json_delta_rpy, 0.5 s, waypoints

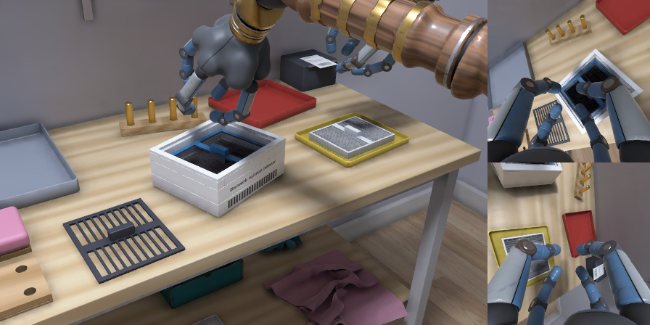R 551 -200 187, 66 6 -75, 34 -91 23, 50, tips 0 -35 179, 35 0 178, 0 35 179, -35 0 179. L 640 153 183, 58 -9 -81, -5 -100 8, 47, tips 0 34 178, 34 0 177, 0 -33 178, -33 0 178. Base. Camera 59 787 544, 53 -69 -49, -79 -62 0

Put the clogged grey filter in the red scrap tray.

{"right": {"rotation": {"roll": 0.0, "pitch": -0.4, "yaw": 0.0}, "thumb": {"thumb_x": 0.0, "thumb_y": 0.5, "thumb_z": -0.3}, "middle": {"middle_x": 0.0, "middle_y": 0.1, "middle_z": -0.6}, "ring": {"ring_x": -0.1, "ring_y": 0.0, "ring_z": -0.6}}, "left": {"position": {"x": -1.4, "y": -30.3, "z": -40.4}, "rotation": {"roll": 2.6, "pitch": 20.6, "yaw": 0.1}, "grip": 0.25, "thumb": {"thumb_x": 0.0, "thumb_y": 0.6, "thumb_z": 0.8}, "index": {"index_x": 0.6, "index_y": 0.0, "index_z": 1.3}, "middle": {"middle_x": 0.0, "middle_y": -1.7, "middle_z": 1.2}, "ring": {"ring_x": -1.7, "ring_y": 0.0, "ring_z": 1.2}}, "base": {"forward": -0.7, "left": -0.2, "turn_left": 0.0}}
